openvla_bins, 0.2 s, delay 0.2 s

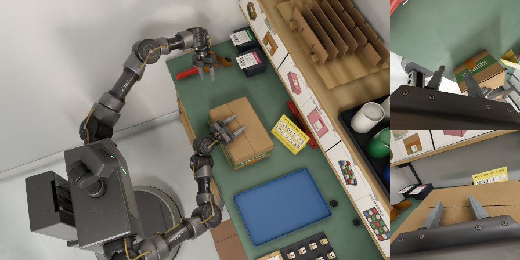R 199 -32 1527, 78 -48 40, 61 72 -33, 60. L 63 -260 1637, 21 79 58, 84 16 -51, 48. Base. Camera 1535, -3 -40 -91

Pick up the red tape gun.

128 128 128 128 128 128 140 112 103 153 169 145 172 112 128 128 128
